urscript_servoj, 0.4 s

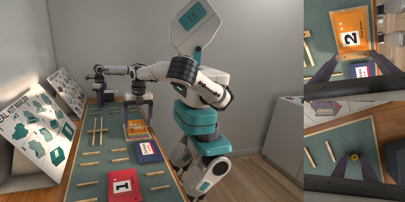R joints 89 40 -82 57 -94 95 -141, 591 -361 25, 0 0 -100, -38 -92 0, 37. L joints 122 29 -111 112 -65 76 166, 386 94 83, 0 0 -100, -100 -2 0, 105. Torso joints 306. Base. Camera 503 885 505, -21 -91 -35, -98 21 3
servoj([1.5515, 0.7027, -1.4387, 0.9924, -1.6471, 1.6654, -2.4639]) # right
rq_move(181) # right
servoj([2.1360, 0.4984, -1.9428, 1.9530, -1.1349, 1.3255, 2.9025]) # left
rq_move(47) # left
set_torso([0.306])
set_base([0.000, 0.000, 0.0000])

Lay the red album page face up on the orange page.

servoj([1.5498, 0.7045, -1.4390, 0.9935, -1.6482, 1.6630, -2.4639]) # right
rq_move(225) # right
servoj([2.1260, 0.5060, -1.9551, 1.9634, -1.1521, 1.3152, 2.9035]) # left
rq_move(59) # left
set_base([0.000, 0.000, -0.0002])
